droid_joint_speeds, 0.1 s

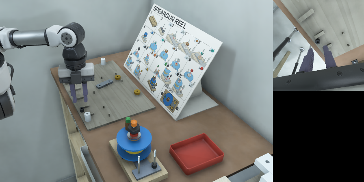R joints -89 88 78 140 76 96 68, 514 76 928, -6 -11 -99, 85 -52 0, 26. Torso joints 614. Base. Camera 191 -638 1503, 51 64 -58, 78 -62 0

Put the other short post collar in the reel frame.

[-0.03, -0.08, 0.19, 0.03, 0.19, -0.06, 0.02, 0.77, -0.001, 0.000, 0.000, 0.00]
